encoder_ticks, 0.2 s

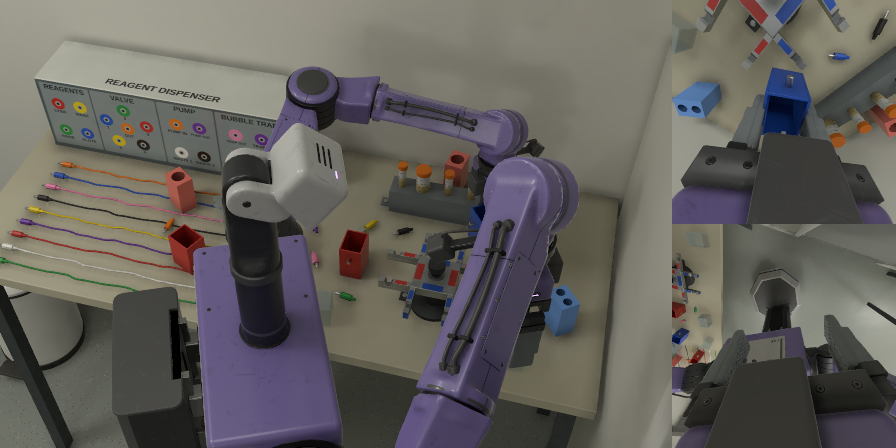R joints 165 30 66 87 32 -148 115, 333 -131 560, 0 0 -100, 0 -100 0, 94. L joints 121 69 55 97 -50 -100 -116, 504 398 173, 1 0 -100, -16 99 0, 45. Torso joints 749. Base. Camera 47 -741 1414, 10 68 -72, 99 -16 -2
3920,2393,2801,3035,2407,367,3360,94,3425,2832,2675,3154,1484,912,729,45,749,0,0,2048

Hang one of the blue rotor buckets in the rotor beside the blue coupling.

3921,2394,2801,3036,2406,367,3360,94,3443,2907,2683,3222,1476,866,609,36,750,0,0,2048
